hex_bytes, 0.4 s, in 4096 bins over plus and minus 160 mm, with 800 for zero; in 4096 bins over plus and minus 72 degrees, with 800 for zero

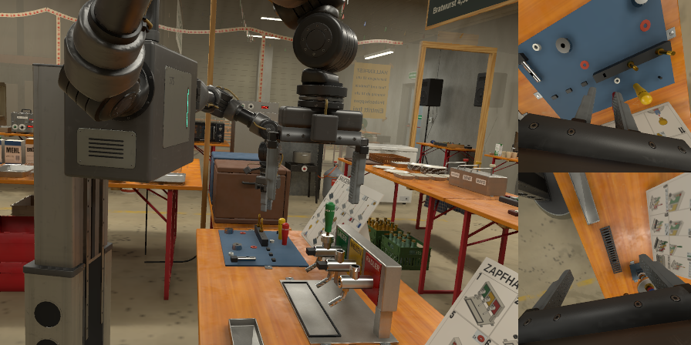R 86 117 623, 0 100 0, 100 0 8, 110. L 51 368 1606, 0 100 -1, 49 0 87, 29. Base. Camera 1287, 1 15 99, 100 -7 0

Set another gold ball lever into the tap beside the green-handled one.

8008008008008008000009CDA528DD80180465EBD2800800800
